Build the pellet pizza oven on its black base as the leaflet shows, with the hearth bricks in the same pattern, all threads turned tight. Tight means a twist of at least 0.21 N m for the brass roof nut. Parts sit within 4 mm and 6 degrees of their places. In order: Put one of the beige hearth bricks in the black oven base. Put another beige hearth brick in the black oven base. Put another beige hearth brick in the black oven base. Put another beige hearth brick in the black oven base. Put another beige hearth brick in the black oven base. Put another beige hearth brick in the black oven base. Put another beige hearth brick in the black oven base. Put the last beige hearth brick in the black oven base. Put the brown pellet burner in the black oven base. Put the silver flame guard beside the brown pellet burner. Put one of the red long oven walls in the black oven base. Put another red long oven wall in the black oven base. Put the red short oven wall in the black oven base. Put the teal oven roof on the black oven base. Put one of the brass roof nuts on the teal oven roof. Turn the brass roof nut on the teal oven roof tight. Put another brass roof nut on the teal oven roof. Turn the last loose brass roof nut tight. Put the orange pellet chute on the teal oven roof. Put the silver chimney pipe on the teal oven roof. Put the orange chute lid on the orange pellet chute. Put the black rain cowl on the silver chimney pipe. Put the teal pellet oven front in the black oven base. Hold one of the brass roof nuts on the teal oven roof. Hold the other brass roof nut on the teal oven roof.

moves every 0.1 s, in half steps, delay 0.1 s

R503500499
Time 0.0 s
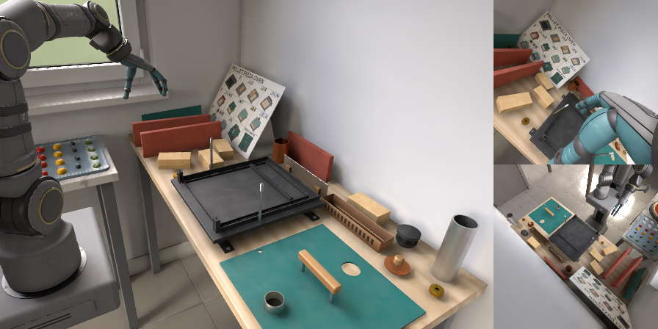C529 R433570475500600500586500551081t513490603i518589604m503590605e405526380

B502504500
B506514500
B513528500
B519540500
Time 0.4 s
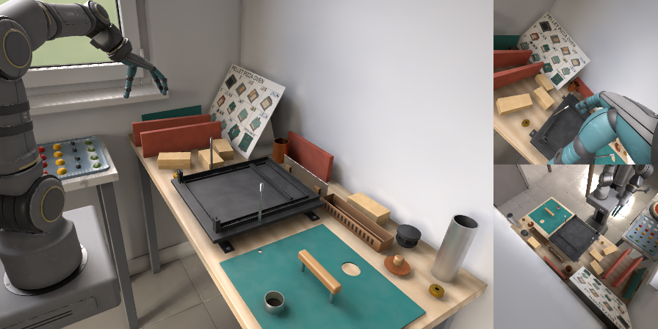C529 R432570480500600500586500551081t513490603i518589604m503590605e405526386

R501502507 B523549500
B525555500
B525556500
B524552500
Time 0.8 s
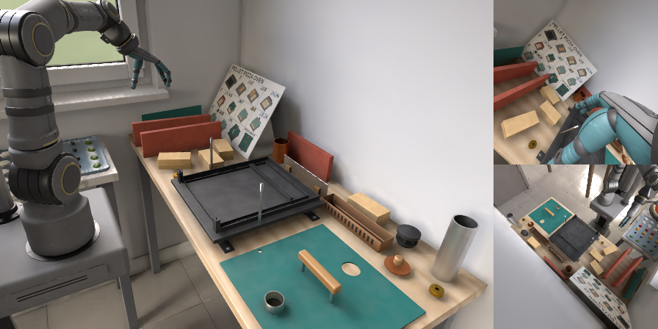C529 R429570505500600500586500551081t513490603i518589604m503590605e402526410

B520545500
B516535500
B510522500
hold
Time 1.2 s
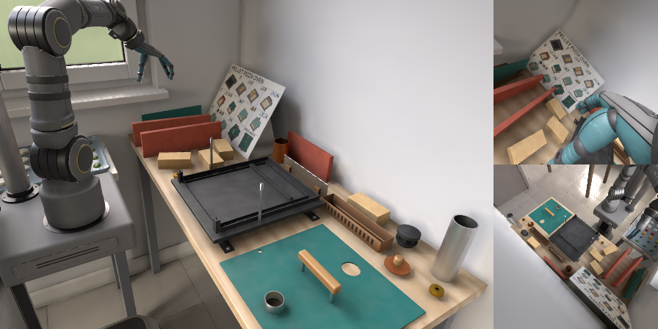C529 R428571521500600500586500551081t513490603i518589604m503590605e401526425

hold
hold
hold
hold
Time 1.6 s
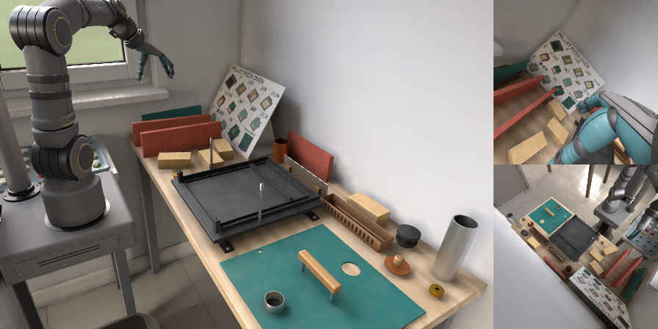C529 R428570521500600500586500551081t513490603i518589604m503590605e401526427

hold
hold
R528504510502502501500t500504501i500497501m500496500
R556512523504504502500i500495501m500495500
R589530537507506503500t500504501m500495500
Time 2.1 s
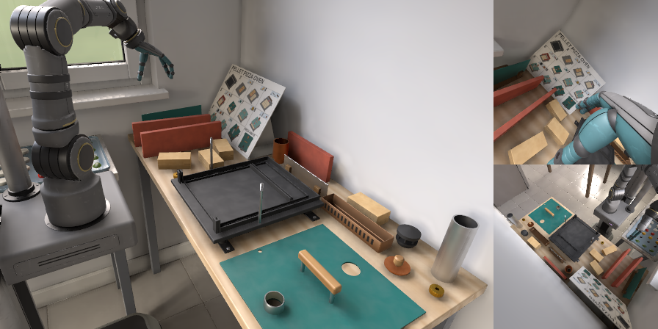C529 R428570521500600500586500551081t513490604i518588604m503589605e401526427

R607544545509508504500t500505500i500495500m500495500
R620556549511510505500t500505501i500498500m500499500
R624560551511510505500t500518502i500490502m500495501
R626564552512510503500t500504500i500497500m500498500
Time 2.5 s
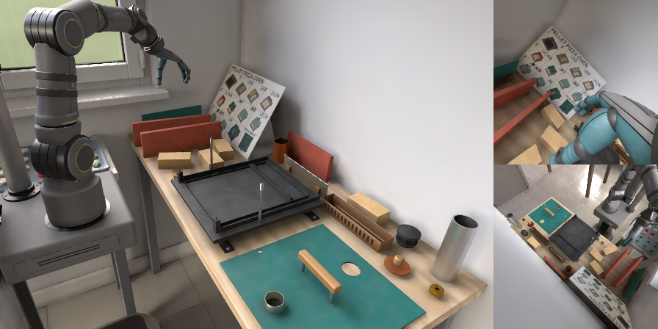C529 R445577529498600504589500546072t513498605i518582605m503583605e405528438

R624566551512510503500t500516500i500489501m500493500
R620574549512510503500t500493499i500504499m500500499
R613584546512510503500t500492499m500501500
R600600540511510505500
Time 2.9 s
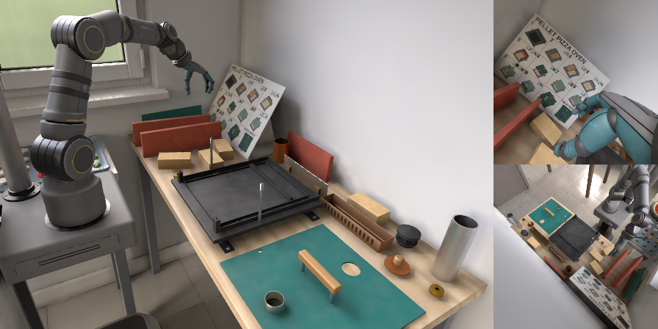C529 R464588538496599510591500542059t513506606i518576606m504579605e412534450

R586614534511510505500
R567626526511510505500
R552634521514510504500
R536638512512510503500
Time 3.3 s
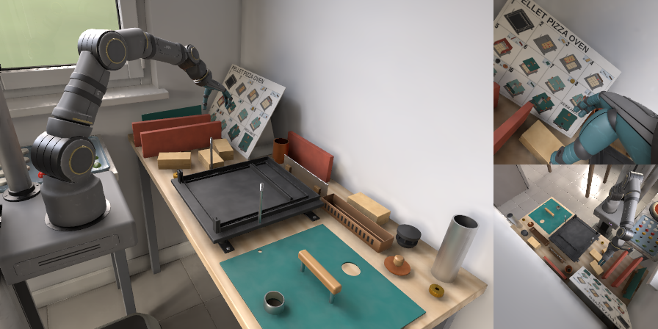C529 R477606544494599515593500537069t513499605i518581606m503580605e419542459

R525636507512508503500
R514620502509508504500
R508598501507506503500
R503564499
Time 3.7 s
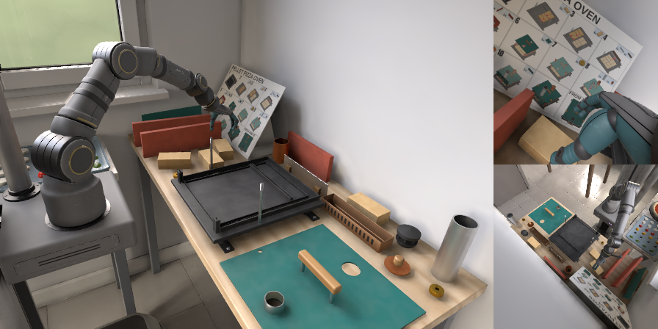C529 R481627546493597521595500532069t513498605i518581606m503580605e421549466

R501534498
hold
hold
hold
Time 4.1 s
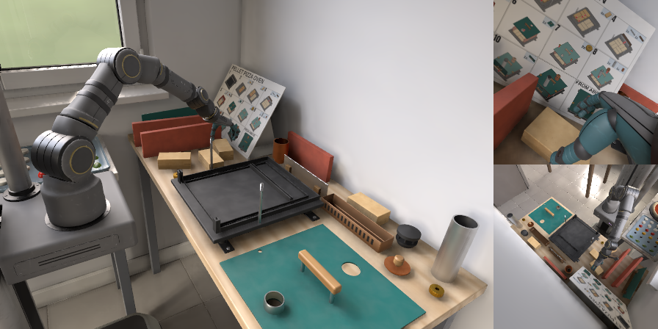C529 R481633546492597523595500531069t513498605i518581606m503580605e421551467

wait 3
R503496497
hold
hold
R501498498
hold
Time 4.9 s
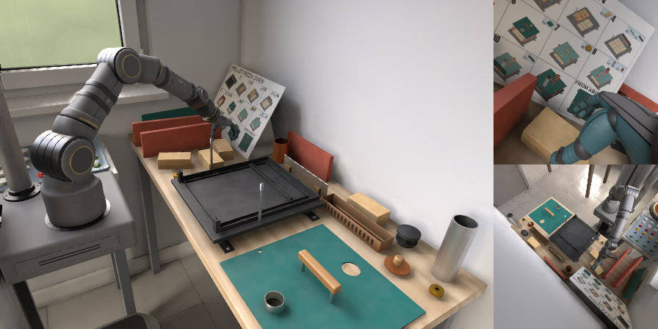C529 R481633545492597523595500531069t513498605i518581606m503580605e421551467

hold
R501512498
R501524498
R499534497
R499536497
R500532496
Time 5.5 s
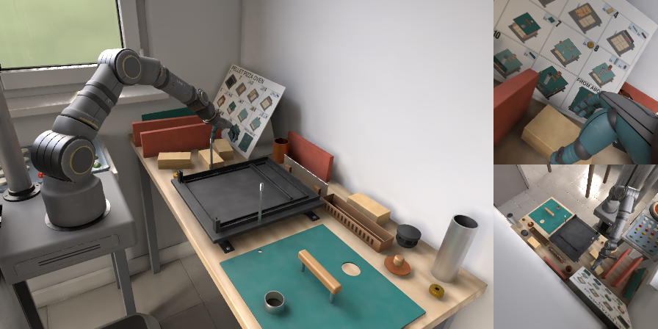C529 R481635545492597523595500531069t513498605i518581606m503580605e421552468

R502526496t500502500i500498500m500498500
R501518498t500504500i500496500m500495500
Rt500504500
Rt500504500i500496500m500495500
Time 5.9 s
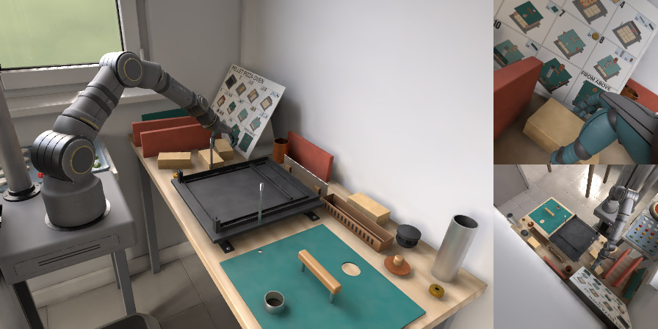C529 R481640545492597523595500531064t513501605i518578606m504577605e421554470

R501500498t500504500i500496500m500495500
Rt500504500i500496500m500495500
Rt500504500i500496500m500495500
Rt500504500i500496500m500500499
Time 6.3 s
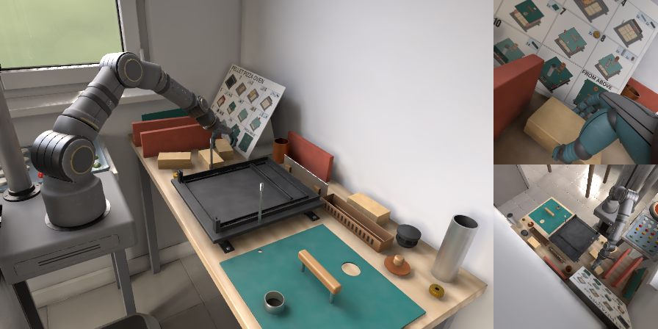C529 R481641545492597523595500531054t513505605i518572606m504572606e421554470

Rt500499500i500496500
Rt500504500i500498500m500498500
Rt500514500i500493500m500494500
Rt501523497i500487499m500492499
Rt501524497i500486499m500492499
Rt501524496i499485498m500491498
Ri499484498m500490498
R501496498
R501478498i500485498
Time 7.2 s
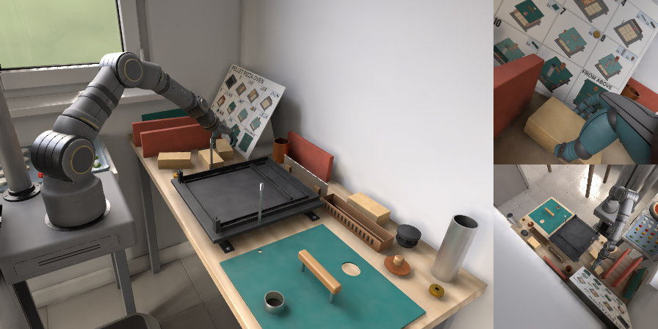C529 R481641545492597523595500531051t513507605i517571605m503571605e421554470

R502456496
R507434484
R514428463502498501500
R527434429502496501500
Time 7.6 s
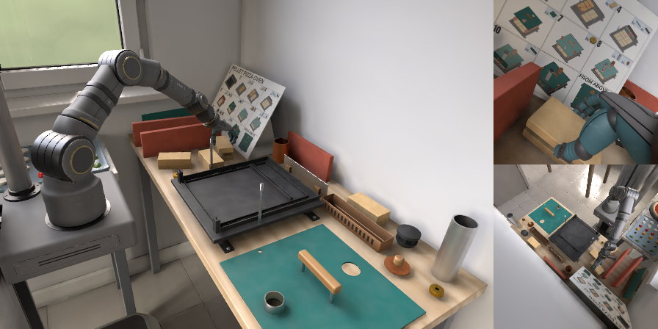C529 R481635544492597523595500531051t513507605i518571605m503571605e421550466

R538448401502492501500
R545466380500492500500
R546480372499492502500
R542490366499492502500
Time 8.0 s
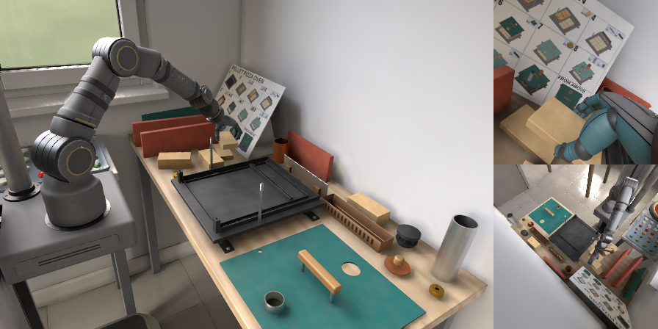C529 R487627530491597523594500534051t513507605i518571605m503571605e425541454

R535494362499492502500
R527496361499492502500
R518496361499492502500
R510498360499492502500
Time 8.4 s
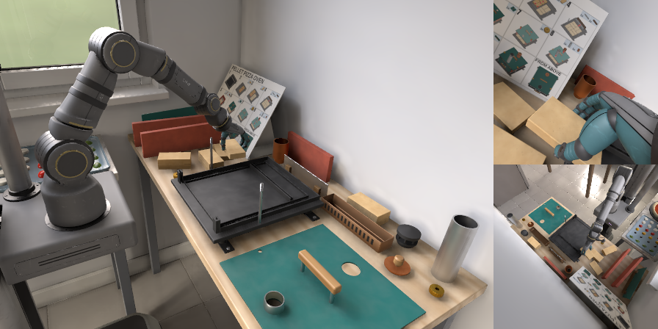C529 R492627508489597522592501538051t513507605i518571605m503571605e429535439

R502498358499492502500
R495498358497492501500
R491498358497492501500
R485498357499492502500
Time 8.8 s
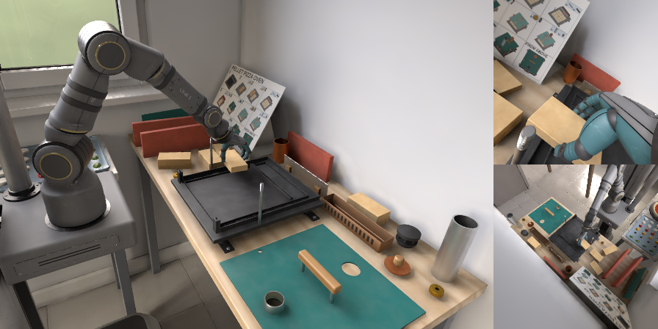C529 R493627489488597522591502542051t513507605i518571605m503571605e429532425

R482498358499492502500
R479496359
R479496361500494500500
R479498366500494500500e449524379
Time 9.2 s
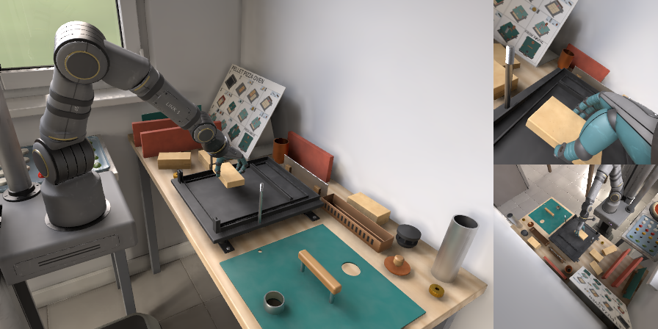C529 R490627464486597520589503546051t513507605i518571605m503571605e424532402

R478502372499492502500e449532388
R483508390e456532406
R487512411499496502500e465530430
R492512444e479520458
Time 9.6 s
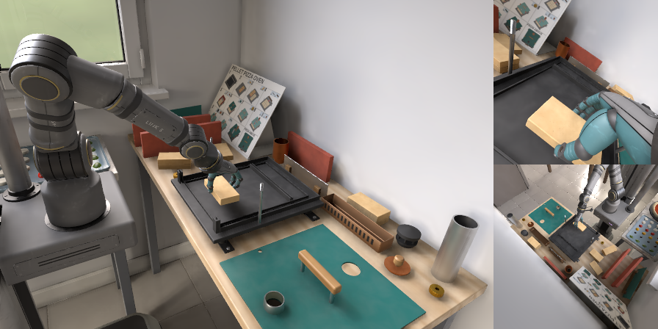C529 R486628445485597519587503549051t513507605i518570605m503571605e417537386

R496506470500498500500e489510480
Re496504494
hold
Rt503524497
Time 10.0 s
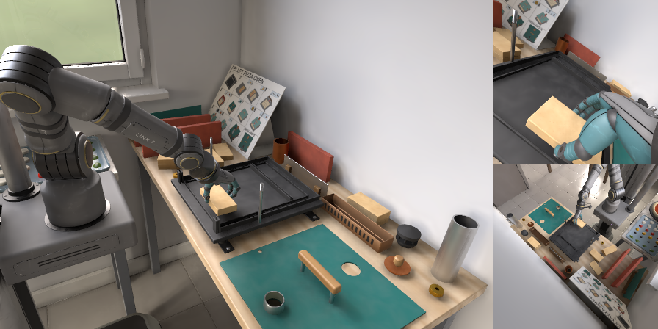C529 R486629440485597519586503550051t513507605i518571605m503571605e416538383

hold
hold
hold
R502500501
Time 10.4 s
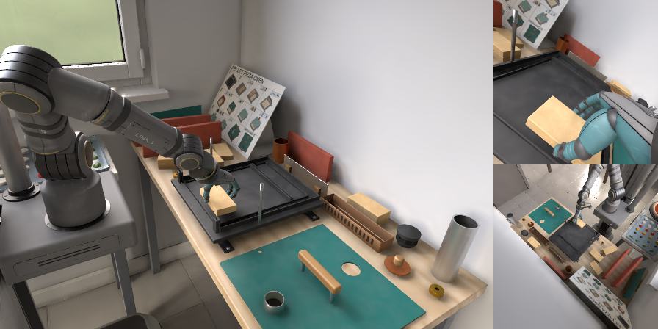C529 R486629439485597519586503550051t514507605i518570605m503571605e415538383

hold
hold
hold
R504502502499498502500
R505506502499496502500t501524496
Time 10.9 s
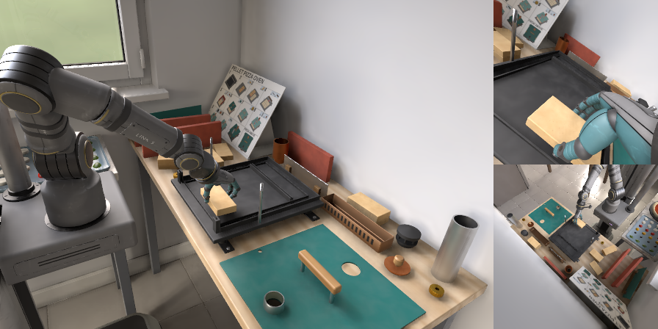C529 R486629440485597519586503550051t514507605i518570605m503571605e416538383

R505514502
R504520502
R500526500
R500526500
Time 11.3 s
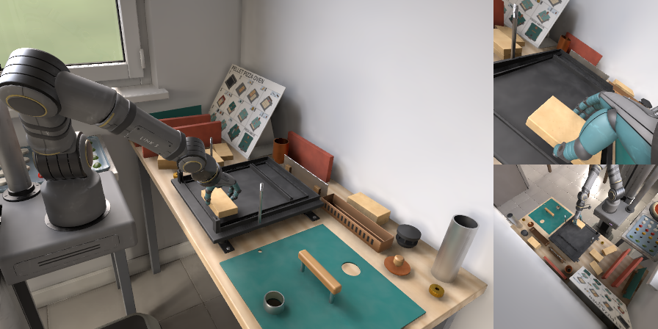C529 R486632440484597519585504552051t514507605i518570605m503571605e419540383

R501522498
R503514497
R501506494
R498502495
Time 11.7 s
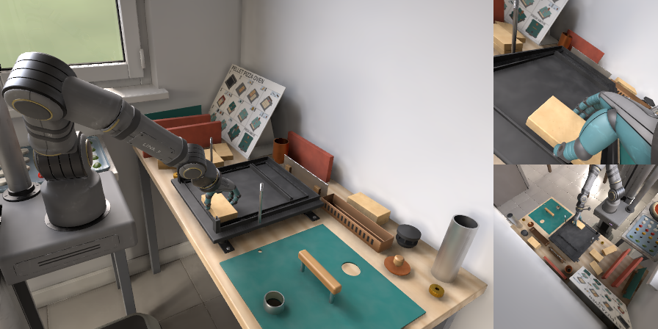C529 R486635439484597519585504552051t514507605i518570605m503571605e421541382

R496500494t500524497
R497502497
hold
hold
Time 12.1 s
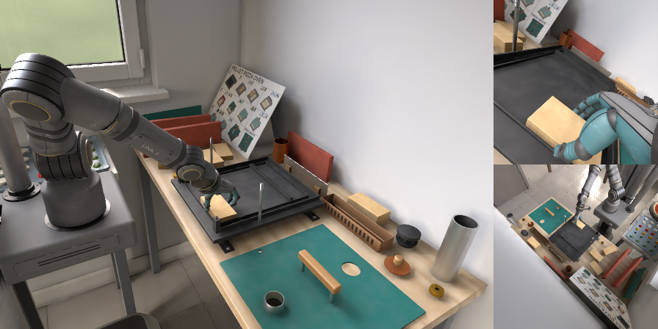C529 R486636439484597519585504552051t513507605i518570605m503571605e420541382

R502500501
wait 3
Rt500513499i500493500m500496500
Rt499500500i500499500m500499500
Rt500499500i500501500m500501500
Rt500499500i500502500m500502500
Rt500499500i500502500m500503500
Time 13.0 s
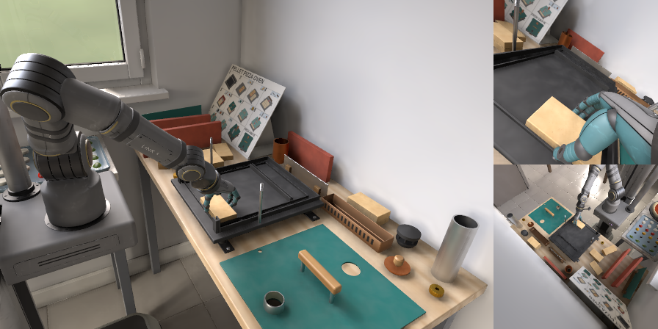C529 R486636439484597519585504552055t513504605i518572605m503572605e420541382

Rt500498500i500503500m500503500
hold
Ri500502500
R500490500t500501500i500502500m500501500
R500472500t500501500
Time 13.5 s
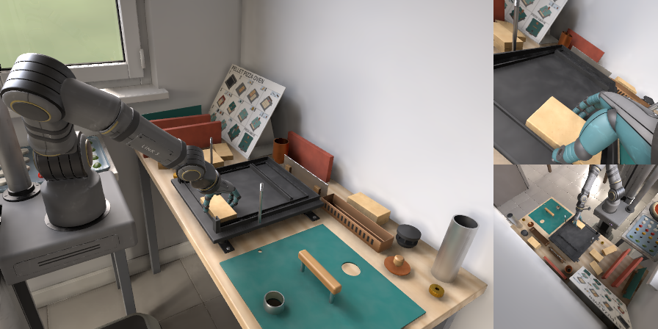C529 R486636439484597519585504552060t513502605i518575605m503575605e420541382

R499448506498500499500
R498424514496500498500
R495414537495500498500t500495500i500505500m500506500
R490416568494502495500
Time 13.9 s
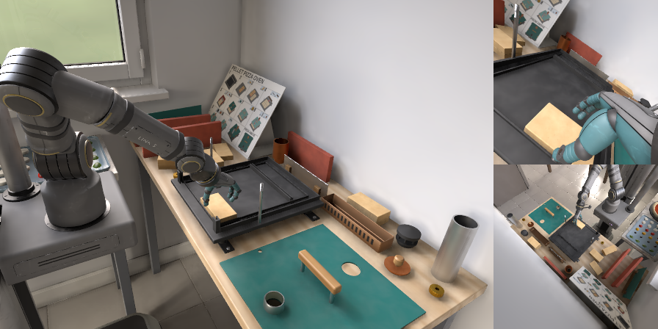C529 R486629439485597518585504552060t513503605i518576605m503575605e416538383

R485432598494502495500m500504500
R479454620494502495500
R478474633494502495500
R476488638494502495500
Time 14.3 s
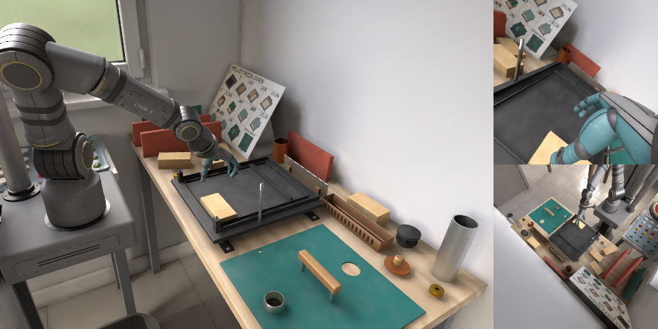C529 R483617454488598514586504551070t512498605i518580605m503580605e410529399

R477496634494502495500
R479500626494502495500
R479500620495502496500
R482498623494502493500e449506655
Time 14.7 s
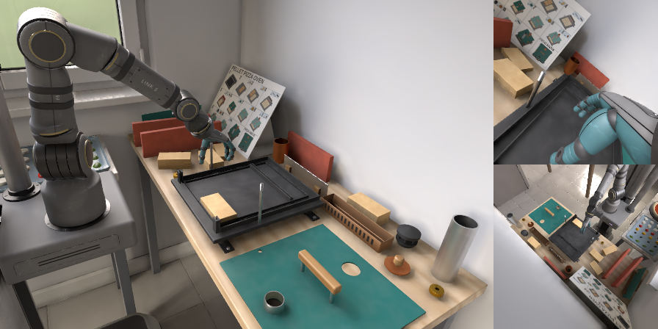C529 R480616475490599510587504549070t512498605i518580605m503580605e409526419

R482496630495502491500e439518661
R479500635494502493500
R478506639494502493500
R478518637494502495500
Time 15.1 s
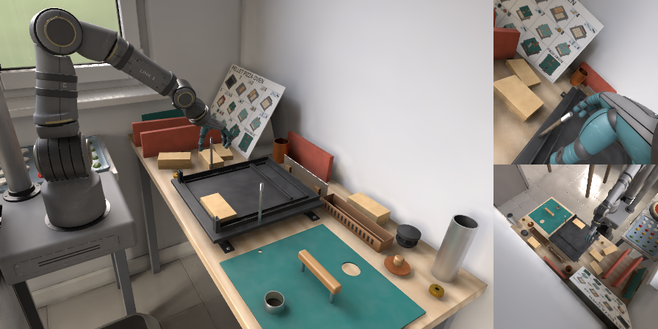C529 R477615492494600507588502548070t512498605i518580605m503580605e402528438

R478532633494502493500
R479556616494502495500
R483574593495502496500
R488584561495502496500
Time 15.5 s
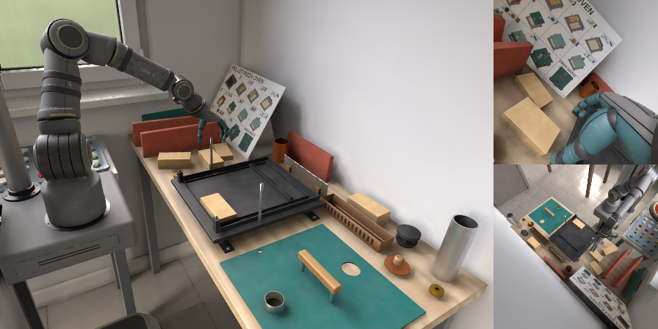C529 R473621515498600502588501547070t512498605i518580605m503580605e394540461

R495578535
R498554514
R500530504
hold
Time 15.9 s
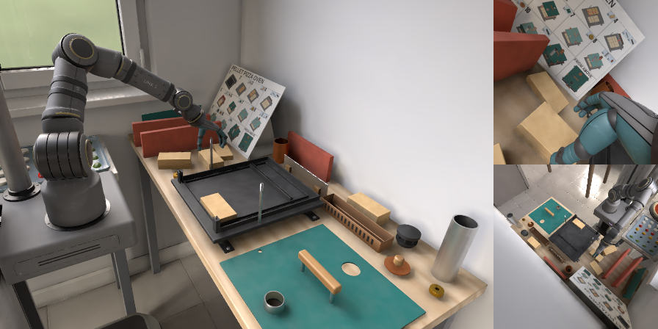C529 R472632522499600500589500546070t512498605i518580605m503580605e394546468

R503502499
hold
hold
hold
hold
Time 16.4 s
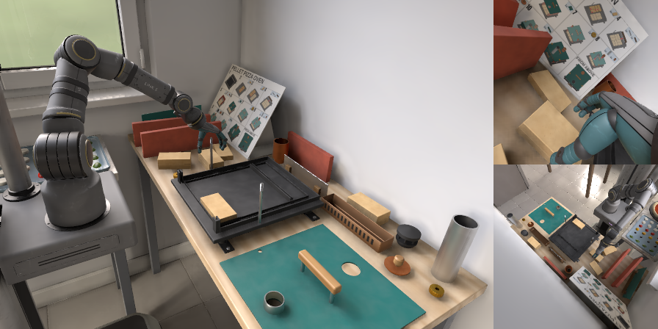C529 R472633522500600501589500546070t512498605i518580605m503580605e395547468

R501498498
hold
R502498496
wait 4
R501510498
R501522498498500499500
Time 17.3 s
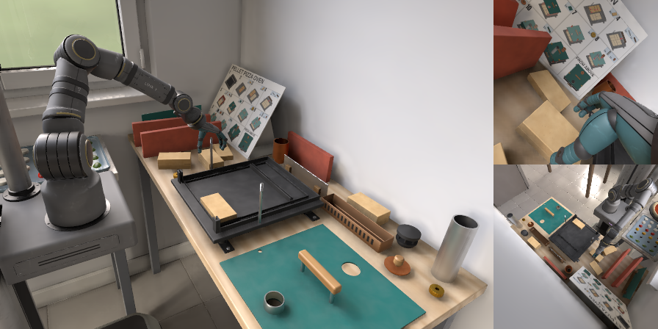C529 R472633521500600501589500546070t512498605i518580605m503580605e395546468

R501532498
R500536500
R500532500
R501526498t500502500i500497500m500497500
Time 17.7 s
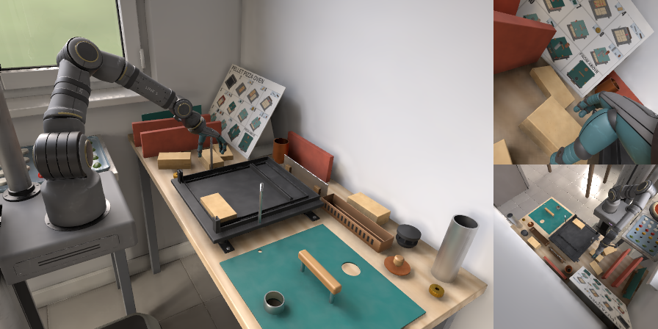C529 R472638522500600500589500546070t512498605i518580605m503580605e396549470

R501516498t500504500i500495500m500495500
R501510498t500504500i500495500m500495500
Rt500504500i500495500m500495500
Rt500504500i500495500m500495500
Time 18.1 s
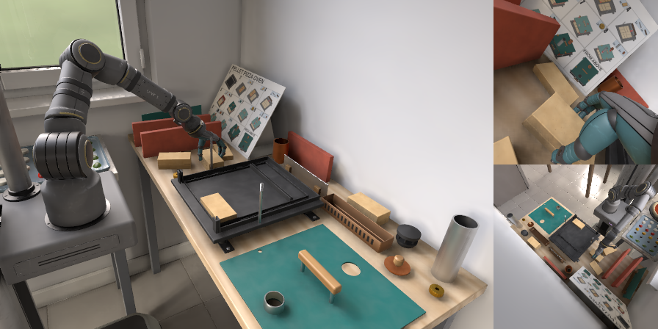C529 R472641521500600500589500546061t513502605i518576605m503576605e396549470

Rt500504500i500495500m500495500
Rt500504500i500495500m500495500
Rt500499500i500499500m500500501
Rt500508500i500495500m500498500
Rt501518499i500490499m500495499
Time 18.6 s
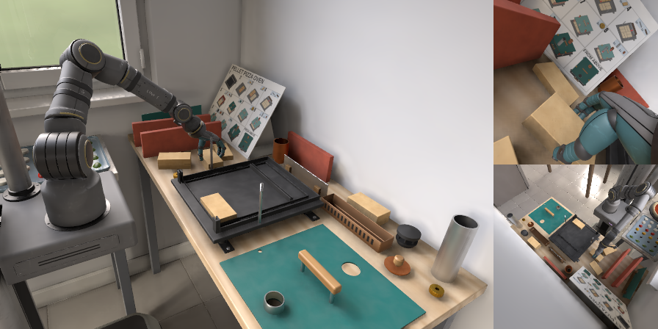C529 R472641521500600500589500546053t513505605i518571605m503571605e396549470

Rt501525497i499486498m500492498
Ri499486498
Rt501525496i499484498m500491498
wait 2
R503478499
R503454497
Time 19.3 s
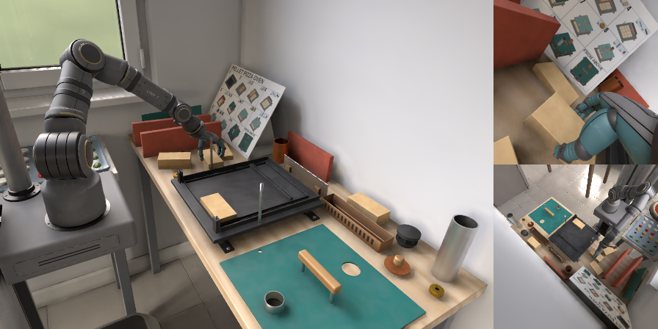C529 R472641521500600500589500546051t513507605i517570605m503570605e397549470

R508424492499500502500
R515404485498500504500
R538398464498498505500
R561408442497498507500
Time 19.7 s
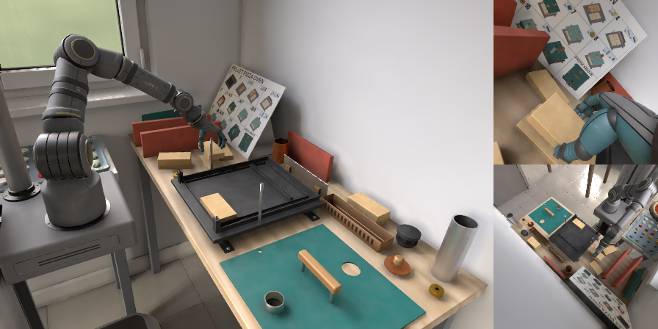C529 R474628520499600499588502547051t513507605i517570605m503570605e395545466

R584432419496498509500
R597458405496498509500
R596478392494498508500
R588490381494498508500
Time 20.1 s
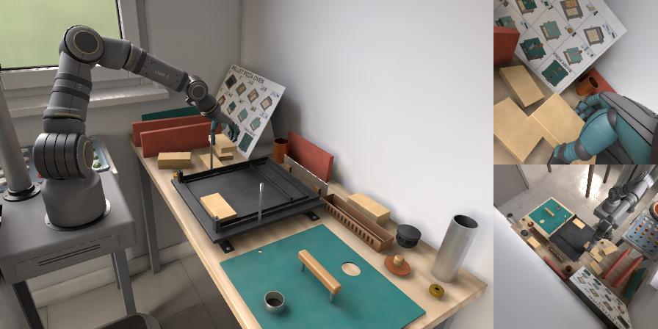C529 R487619506494600497588507548051t513507605i517570605m503570605e405539460

R573496370494498508500
R558498364496498509500
R541498358496498509500
R527498355496498509500e525480454
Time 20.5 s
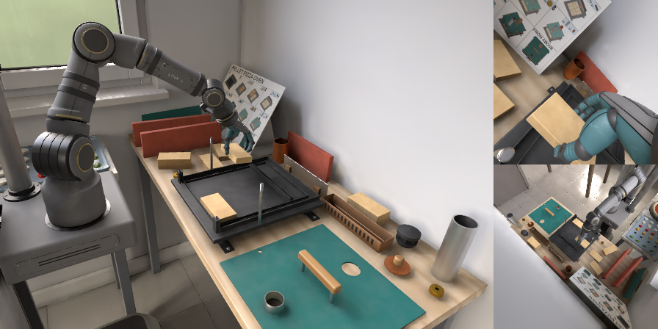C529 R497619486489599494587513548051t513507605i517570605m503570605e414536452

R515500353494498508500e516482459
R506502354494498508500e513484460
R502512358494498508500e516490470
R500524367496498509500e522498479
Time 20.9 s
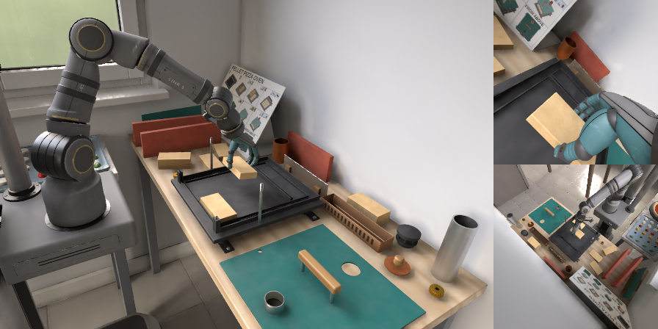C529 R499620463485598491585518549051t513507605i517570605m503570605e416533446

R499540394497498507500e529510498
R500550426497500507500e532516512
R501540459e526516516
R500524480e515510511
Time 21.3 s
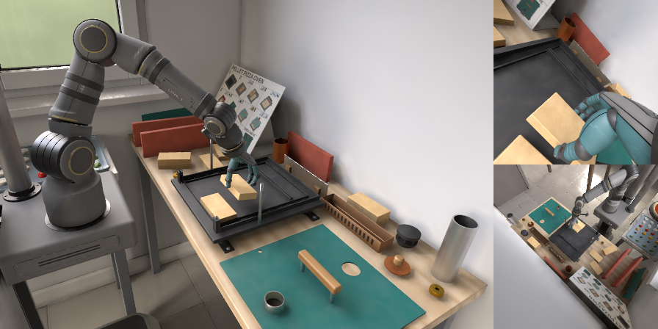C529 R499626449481598489584522549051t513507605i517570605m503570605e420534445

Re506504505
hold
hold
hold
R502502501500498500500
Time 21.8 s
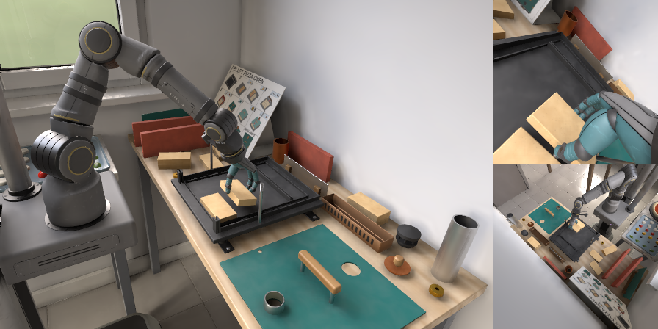C529 R499628448481597489584522549051t513507605i517570605m503570605e422535447

R504506502e505510513
R504514502499498502500e509514519
R502522501e512518523
R502526501e513518521
